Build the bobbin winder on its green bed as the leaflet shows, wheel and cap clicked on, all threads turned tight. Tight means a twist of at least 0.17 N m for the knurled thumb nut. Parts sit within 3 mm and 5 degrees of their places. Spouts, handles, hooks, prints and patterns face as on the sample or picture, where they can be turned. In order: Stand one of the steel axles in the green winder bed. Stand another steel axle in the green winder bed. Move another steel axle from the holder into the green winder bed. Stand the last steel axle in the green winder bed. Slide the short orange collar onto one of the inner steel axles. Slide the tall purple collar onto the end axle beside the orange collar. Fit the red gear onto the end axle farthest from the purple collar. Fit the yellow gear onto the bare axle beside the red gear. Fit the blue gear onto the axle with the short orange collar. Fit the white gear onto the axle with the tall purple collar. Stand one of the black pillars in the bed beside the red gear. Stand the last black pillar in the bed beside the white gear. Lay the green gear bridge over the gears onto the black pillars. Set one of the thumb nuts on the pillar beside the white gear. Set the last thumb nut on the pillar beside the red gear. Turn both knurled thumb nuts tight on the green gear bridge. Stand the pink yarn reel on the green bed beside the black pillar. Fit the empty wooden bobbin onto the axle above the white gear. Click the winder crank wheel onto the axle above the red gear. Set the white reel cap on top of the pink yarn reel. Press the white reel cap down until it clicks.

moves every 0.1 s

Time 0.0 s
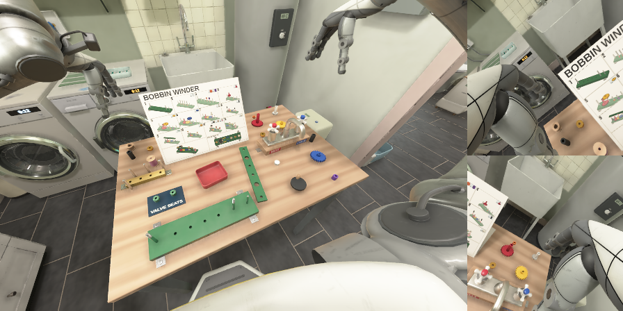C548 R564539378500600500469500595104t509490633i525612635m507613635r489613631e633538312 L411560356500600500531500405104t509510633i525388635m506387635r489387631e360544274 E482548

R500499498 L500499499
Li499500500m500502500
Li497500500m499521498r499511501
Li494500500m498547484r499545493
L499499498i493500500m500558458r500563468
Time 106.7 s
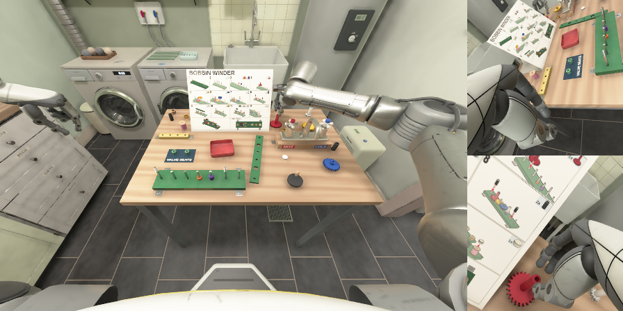C548 R554608421500600500499500600023t515531634i526571635m507570635r489543571e610556324 L372579347501600500419501442004t516464634i517434635m507453580r489456571e348533248 E500548

Re497471503 Le499504503
Re495467503 Le499507503
R500498499e493466503
Re490467504
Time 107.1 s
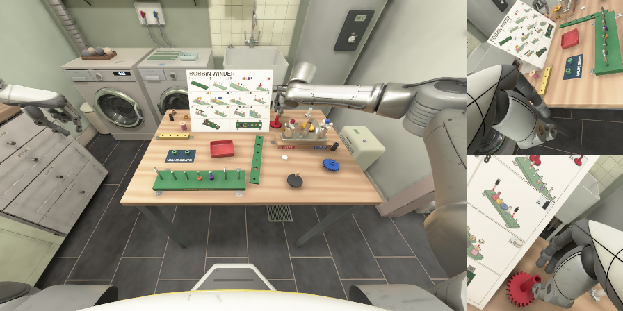C548 R554608421500600500499500600023t515531634i526571635m507570635r489543571e609543325 L372579347501600500419501442004t516464634i517434635m507453580r489456571e348533248 E500548

Re488466503
Re486468503
Re483468503
Re481471504
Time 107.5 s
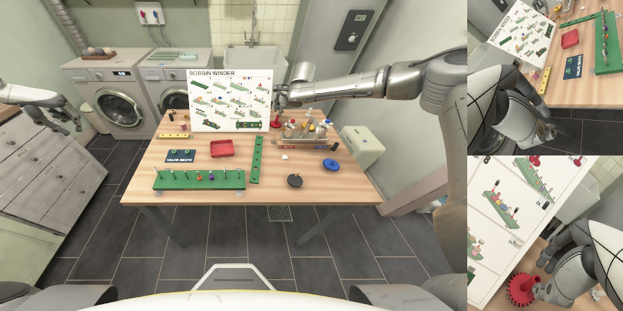C548 R554608421500600500499500600023t515531634i526571635m507570635r489543571e604529325 L372579347500600500419501442004t516464634i517434635m507453580r489456571e348533248 E500548

Re483477503
hold
hold
hold
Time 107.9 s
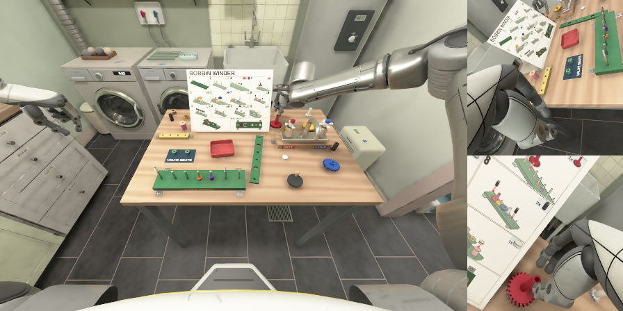C548 R554608421500600500499500600023t515531634i526571635m507570635r489543571e601523325 L372579347501600500419501442004t516464634i517434635m507453580r489456571e348533248 E500548

R502503500
R501508500
R501516500
R501522500
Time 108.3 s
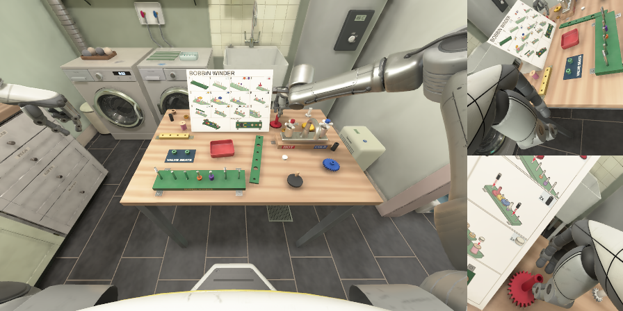C548 R554611421500600500499500600023t515531634i526571635m507570635r489543571e600525326 L372579347501600500419501442004t516464634i517434635m507453580r489456571e348533248 E500548

R501525499e495515506
R501523499e495515506
R501518499
R501512499
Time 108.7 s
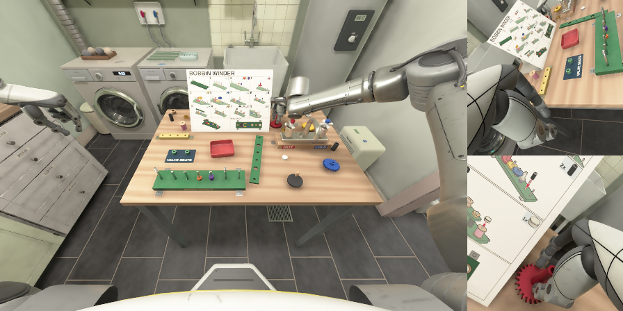C548 R554621422500600500499500600023t515531634i526571635m507570635r489543571e600531328 L372579347501600500419501442004t516464634i517434635m507453580r489456571e348533248 E500548

R501505499
hold
R501499498
hold
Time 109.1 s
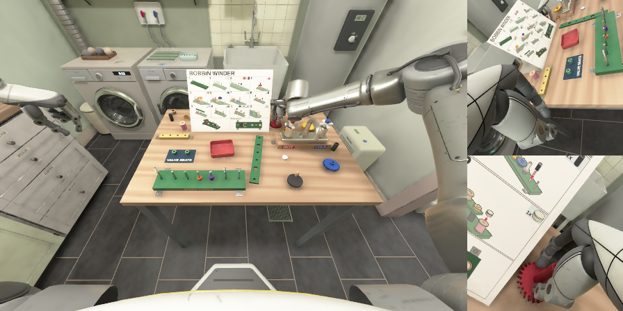C548 R554622422500600500499500600023t515531634i526571635m507570635r489543571e600532328 L372579347501600500419501442004t516464634i517434635m507453580r489456571e348533248 E500548

Ri499498500m500498500
Rt501504500i500495500m500495500
Ri500495500m500495500
Ri500495500m500495500
